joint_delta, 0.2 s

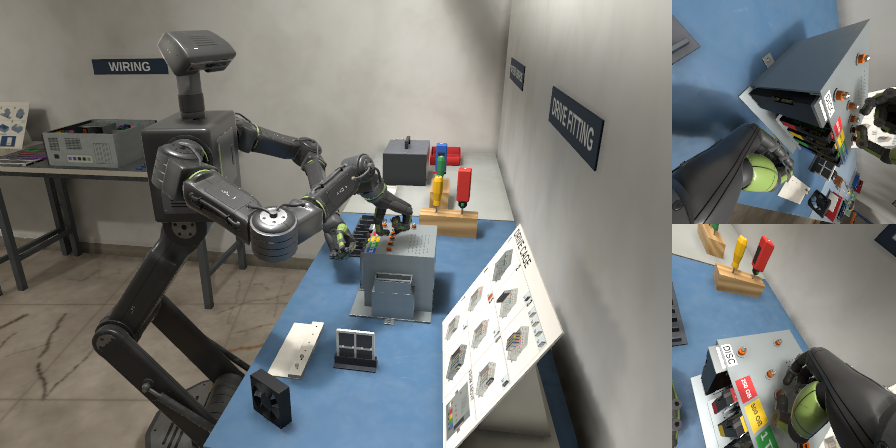R joints 70 39 -67 103 56 -72 35, 538 -107 164, 0 2 -100, 90 43 1, 7, tips 17 31 106, 18 62 108, 6 44 71, -10 41 61, -22 40 55. L joints 63 40 -97 114 -147 17 -6, 408 -62 111, -1 -100 4, -53 4 85, 0, tips 15 -44 124, 22 -54 125, 4 -51 125, -13 -51 121, -28 -53 109. Torso joints 420. Base. Camera 457 -1319 676, -5 93 -37, 100 4 -3

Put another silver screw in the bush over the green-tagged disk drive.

R509508508509513489498499t500500500i499501500m500500503r500500501l500500502 Lt500497498i499502499m500501500r500500500l500500500 B500500500
